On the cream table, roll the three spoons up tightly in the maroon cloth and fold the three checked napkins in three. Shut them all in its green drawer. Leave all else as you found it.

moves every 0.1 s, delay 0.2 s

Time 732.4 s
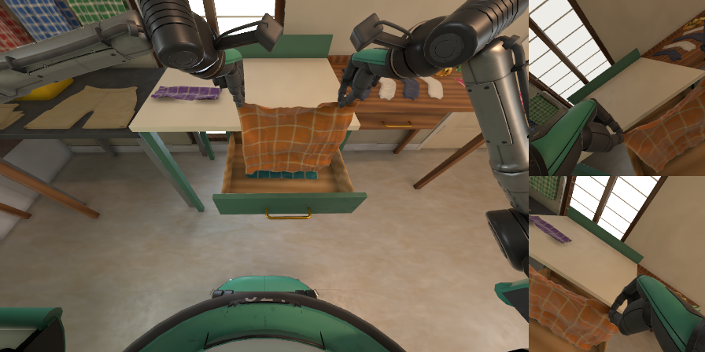C555 R542555342488598517496482598000t516539623i517553623m506545563r490543556l478542551e602564268 L483555343512598517494518402000t513459625i516447626m506455563r490457556l478458551e394527286 E500548

R500514484496500500500 L499514484496500500500
R500514486496500500500 L500514486497500500500
R500512489496500500500 L500512489497500500500
R500507493 L500507493
L500503497
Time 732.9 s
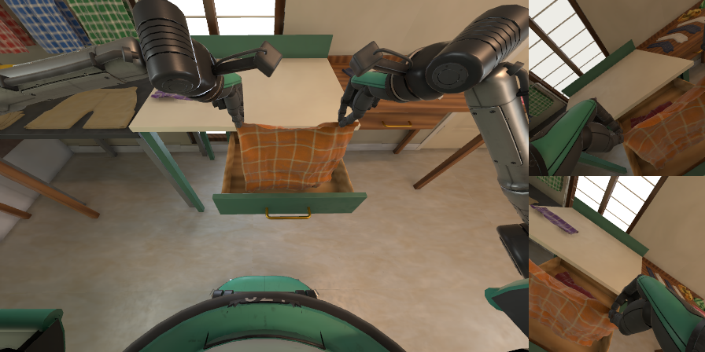C555 R542561333489599511496489599000t516539623i517553623m506545563r490543556l478542551e604566262 L482561334511599510494511401000t513459625i516447626m506455563r490457556l478458551e392528284 E500548

hold
hold
hold
hold
hold
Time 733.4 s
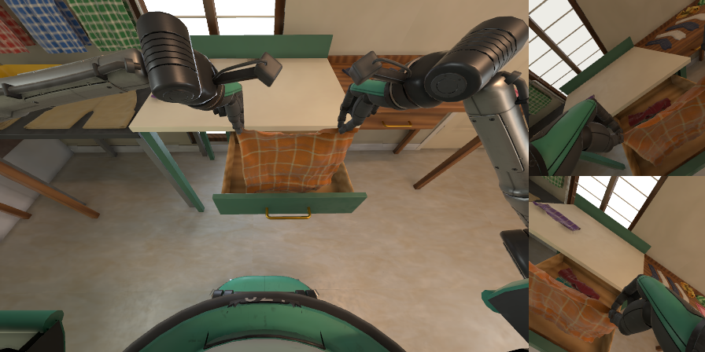C555 R542563331489599508496491600000t516539623i517553623m506545563r490543556l478542551e605566261 L482563331511599508494509401000t513459625i516447626m506455563r490457556l478458551e392529284 E500548

R501500500
hold
hold
R500499500
hold
